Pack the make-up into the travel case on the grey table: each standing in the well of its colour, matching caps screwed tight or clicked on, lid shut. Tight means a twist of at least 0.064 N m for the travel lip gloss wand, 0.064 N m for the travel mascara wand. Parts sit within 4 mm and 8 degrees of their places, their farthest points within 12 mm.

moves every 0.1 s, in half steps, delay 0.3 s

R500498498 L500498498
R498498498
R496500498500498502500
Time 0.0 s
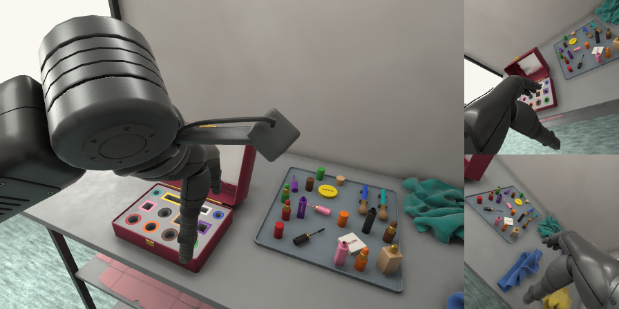C532 R594567297500600500518500598096t515488623i521606624m504606625r487607622l472604602e644557230 L490566315500600500482500402096t515512623i521394624m504394625r487393622l472396602e417554277

R490502499500496506500
R482502501499494510500e502502498
R474504501499492516500e502502498
R468504502497488520500e502502498
R462504500497486524500e504504496
R456504500498486530500e504506496
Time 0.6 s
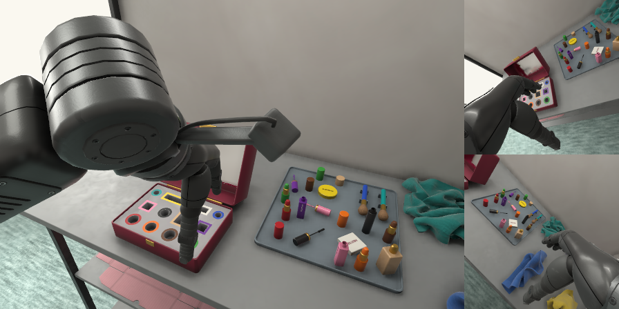C532 R592568298495600499515502599096t515488623i521606624m504606625r487607622l472604602e645558230 L490566315500600500482500402096t515512623i521394624m504394625r487393622l472396602e417554277

R450500501498486536500e504506496
R444494501498486542500e506508496
R442486499496488546500e506506494
R440478499497488552500e506508494
R442466501495492558500e508510492
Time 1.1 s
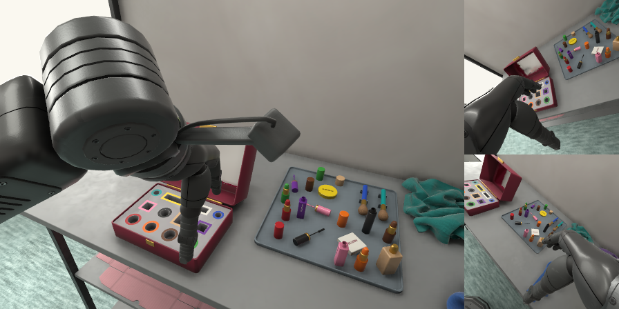C532 R579569298469595494502507600096t515488623i521606624m504606625r487607622l472604602e646559229 L490566315500600500482500402096t515512623i521394624m504394625r487393622l472396602e417554277

R444456503493494566500e508512494
R450446503490500573500e510514491
R456440504484504577500e510516491
R462436504474508583500e510518493
R472436507461512588500e512522493
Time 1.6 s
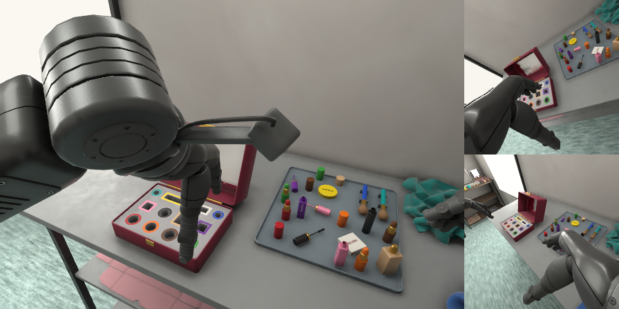C532 R563560299427567486489509599096t515488623i521606624m504606625r487607622l472604602e647561227 L490566315500600500482500402096t515512623i521394624m504394625r487393622l472396602e417554277

R485442511449514593500e512524493
R499452520437516593500e514528493
R518464533429520594500e512526493
R534482546423522592500e512524491
R551500557417526594500e510522491
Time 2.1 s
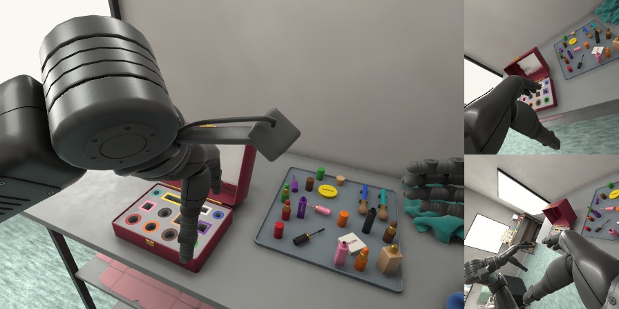C532 R554542301401492486484532593096t515488623i521606624m504606625r487607622l472604602e650565225 L490566315500600500482500402096t515512623i521394624m504394625r487393622l472396602e417554277

R563516565413528593500
R576528568413530593500
R582540566413532593500
R581552558415534591500e502506500
R581562548415538591500e500506506
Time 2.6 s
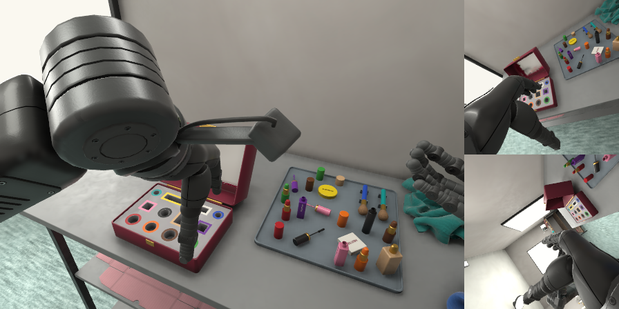C532 R568539317442428539458567560096t515488623i521606624m504606625r487607622l472604602e652571223 L490566315500600500482500402096t515512623i521394624m504394625r487393622l472396602e417554276

R580574536417540590500e498500506
R581574526419546592500e496492508
R579566514423550590500e493488514
R570556500428552588500e489488523
R557544487434554586500e489486523
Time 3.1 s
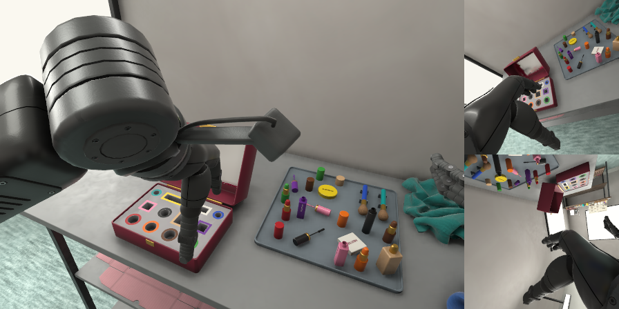C532 R593557333516466592420550533096t515488623i521606624m504606625r487607622l472604602e653573223 L490566315500600500482500402096t515512623i521394624m504394625r487393622l472396602e417554277

R543534474436554581500e487484525
R524526461440552575500e487484525
R509520451442548571500e487486525
R495512446443546565500e489488523
R487506445449542559500e489492523
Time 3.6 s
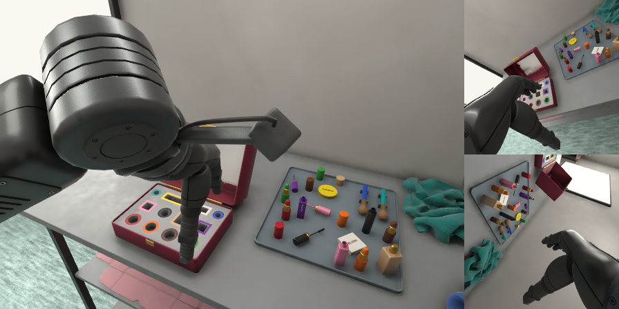C532 R609573330552550569417510555096t515488623i521606624m504606625r487607622l472604602e651570227 L490566315500600500482500402096t515512623i521394624m504394625r487393622l472396602e417554277

R486500453457540552500e491496520
R488494467466538544500e493500518
R491492478476536535500e495504516
R495494488483532529500e497504512
R498494496489530525500e499506510
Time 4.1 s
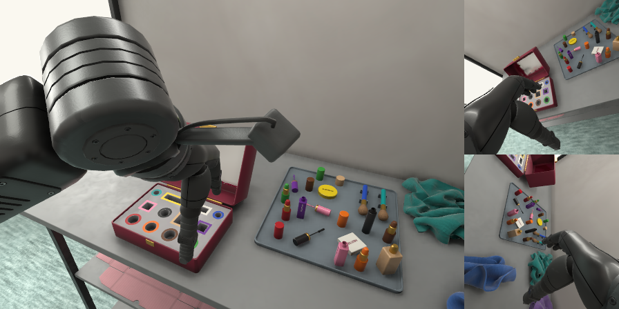C532 R607577316528594519442501581096t515488623i521606624m504606625r487607622l472604602e648568233 L490566315500600500482500402096t515512623i521394624m504394625r487393622l472396602e417554277

R500492500493526520500
R500496502495522516500
R500496504497518514500e499508510
R500496502499514510500
R500498500498510506500
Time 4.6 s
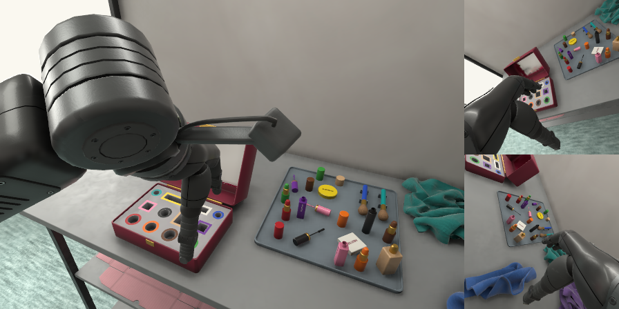C532 R605576313507600502465501594096t515488623i521606624m504606625r487607622l472604602e648569235 L490566315500600500482500402096t515512623i521394624m504394625r487393622l472396602e417554276

R500496498500506504500
hold
hold
hold
hold
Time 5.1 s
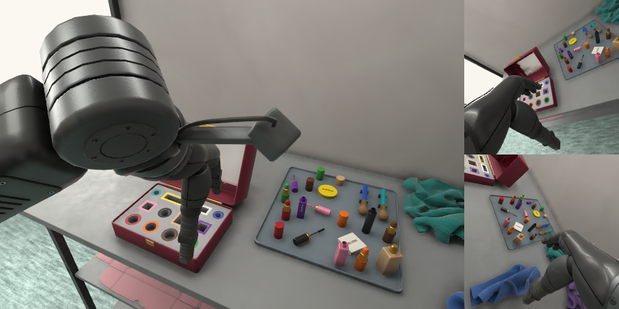C532 R605576314500600500475500597096t515488623i521606624m504606625r487607622l472604602e648570236 L490566315500600500482500402096t515512623i521394624m504394625r487393622l472396602e417554277

hold
R498496498
R498494496
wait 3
R498492496e499508512 L498492496e505506512
R498474494e494516530 L498474492502500500500e514514531
R498456492502500500500e486514539 L498456492e524512543
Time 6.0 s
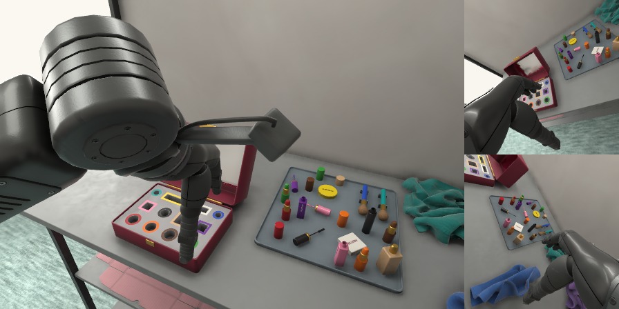C532 R605576314500600500475500597096t515488623i521606624m504606625r487607622l472604602e648570236 L490566315500600500482500402096t515512623i521394624m504394625r487393622l472396602e417554277

R498450494e480506539 L498452494e530506540
R500458498e476502537 L500460498e532506536
R500478504e474512535 L500478504e527510527
R500498508498500500500e478522533 L500496508498500500500e515510515
Re487518523
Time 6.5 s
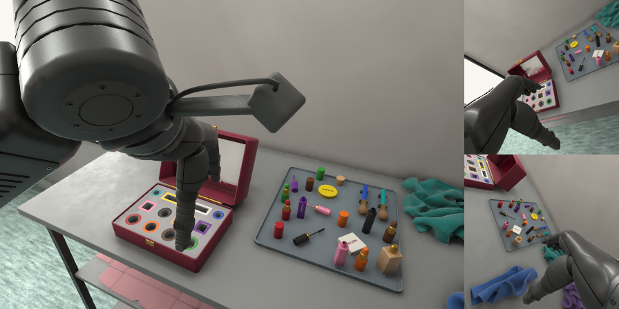C532 R605568313500600501475499597096t515488623i521606624m504606625r487607622l472604602e646572242 L490558314500600501482501402096t515512623i521394624m504394625r487393622l472396602e421555283

hold
hold
hold
hold
B501503499
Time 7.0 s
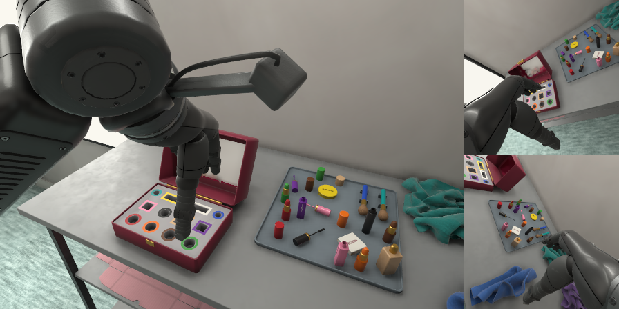C532 R605567314500600500475500597096t515488623i521606624m504606625r487607622l472604602e642576248 L490556316500600499482500402096t515512623i521394624m504394625r487393622l472396602e424557287

B505509498
B511517496
B516525494
B520532493
B524539491
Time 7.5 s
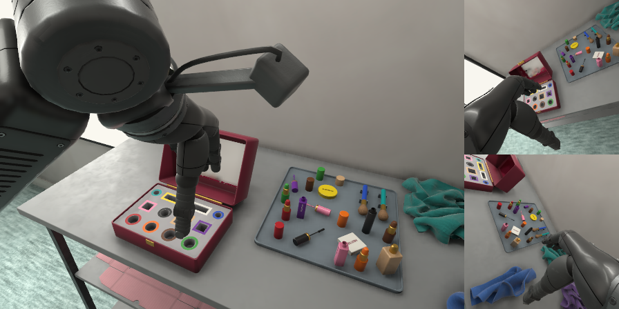C532 R605566314499600500475499597096t515488623i521606624m504606625r487607622l472604602e640575249 L490556316500600500481500402096t515512623i521394624m504394625r487393622l472396602e423557288

B527545489
B530549488
B533553488
B536556487
B537559486
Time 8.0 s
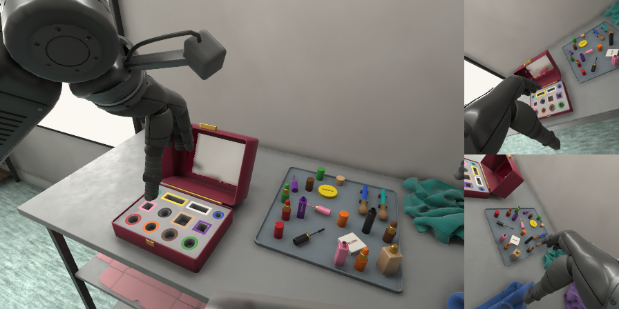C532 R592566327500600500478500598096t515488623i521606624m504606625r487607622l472604602e626575260 L477556332500600500478500402096t515512623i521394624m504394625r487393622l472396602e410557306

B538560486
B537560486
B535557486
B534555487
B532551488
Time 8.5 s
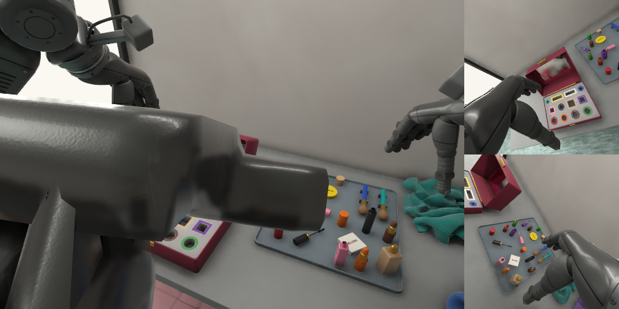C532 R573566348500600500483500599096t515488623i521606624m504606625r487607622l472604602e603575279 L458556358500600500473500404096t515512623i521394624m504394625r487393622l472396602e390557336

B528546489
B525541490
B522535492
R502498494500500500500 B517528494
R504498496 B512520495
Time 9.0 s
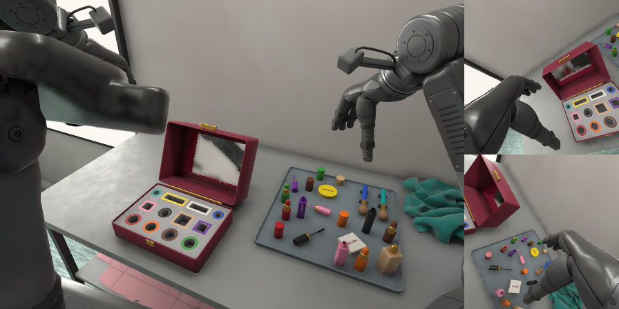C532 R555566368500600500487500599096t515488623i521606624m504606625r487607622l472604602e582575298 L441556384501600500469500405096t515512623i521394624m504394625r487393622l472396602e372557365

B507512497
hold
hold
B500500500
hold
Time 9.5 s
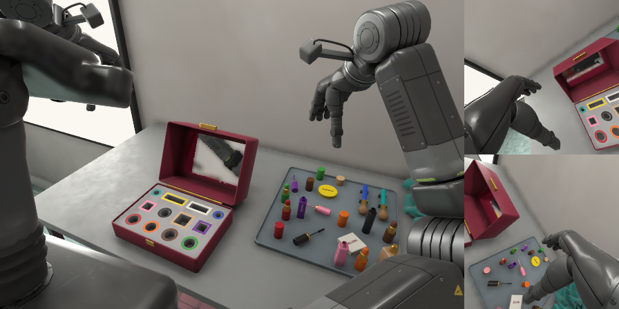C532 R547566378500600500490500599096t515488623i521606624m504606625r487607622l472604602e573575307 L433556397501600500467500406096t515512623i521394624m504394625r487393622l472396602e364557379

Li501500500r500511501l500502501
Li502500500m501500500r500542494l502524507
Li502500500m502500500r502563467l506554496
Lr503550448l507561468
Lr502523457l505538455
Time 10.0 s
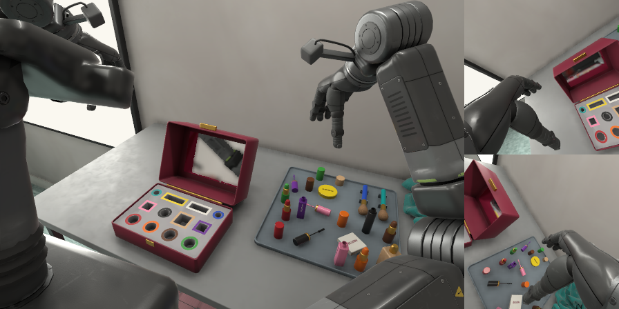C532 R547566378500600500490500599096t515488623i521606624m504606625r487607622l472604602e573575307 L433556397500600500467500406096t515512623i521394624m504394625r488396622l472396603e364557379

Ll501511465
Ll500500486
Lr500500498l501500497
Lr500500498l501500498
Ri501500500r500489501l500498501 Lr500500498
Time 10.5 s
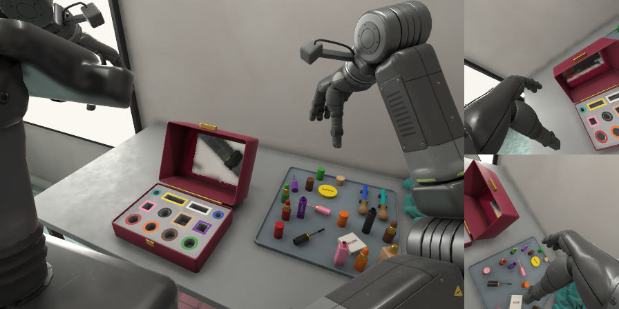C532 R547566378500600500490500599096t515488623i521606624m504606625r487607622l472604602e573575308 L433556397500600500467500406096t515512623i523394624m506394625r490461571l479462566e364557379

Ri502500500m501500500r500458494l502476507 Lr500500498
Ri502500500m502500500r502437467l506446496 Ll500500499
Rm502500500r503450448l507439468
Rl505462455 Lr500499499l500499499
Rl501489465
Rl500500486 Lr500499499
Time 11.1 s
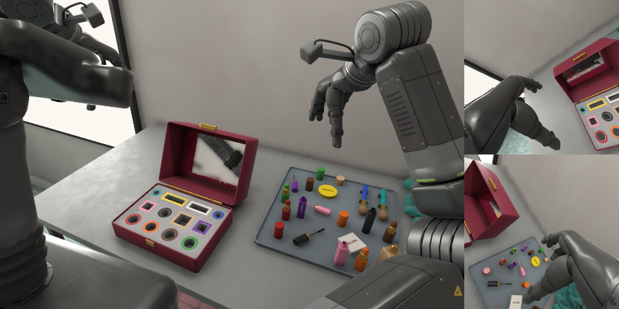C532 R547566378500600500490500599096t515488623i523605624m505606625r488562613l474576609e573575308 L433556397500600500467500406096t515512623i523394624m506394625r490461568l479462561e364557379

Ri501498501r500500495l500501494 Li501502501
R502506494500502500500t500506501i500491501m500494500 L494504500500504500500t500494501i501509501m500506500
R505520486500504500500t500511501i500486501m500488500e514504469 L486516505500508500500t500489501i500514501m500512500e469508490
R511540477500506500500t500511501i500488500m500488500e523514451 L475530513500514500500t500489501i500512500m500512500e445512477
R514556467500510500500t500512500i500490500m500488500 L465540518500518500500t500488500i500510500m500512500e435522473
